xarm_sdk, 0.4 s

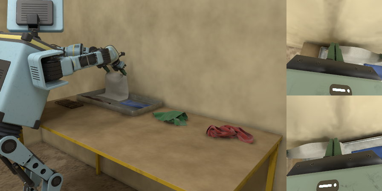R 777 -52 998, 68 0 -73, 1 -100 0, 3. L 775 134 999, 68 0 -74, 1 -100 1, 2. Base. Camera -667 -1492 1366, 73 63 -26, 66 -75 1
right.set_servo_cartesian([776.7, -52.1, 998.5, 179.8, -43.2, 0.6])
right.set_gripper_position(20)
left.set_servo_cartesian([775.0, 134.5, 998.6, 179.6, -42.6, 0.6])
left.set_gripper_position(15)
base.move(0.0, 0.0, 0.0)

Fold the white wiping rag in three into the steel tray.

right.set_servo_cartesian([756.4, -55.0, 976.7, 179.9, -41.2, 0.5])
right.set_gripper_position(39)
left.set_servo_cartesian([754.6, 134.6, 976.6, 179.9, -40.7, 0.4])
left.set_gripper_position(0)
base.move(0.0, -0.1, 0.0)
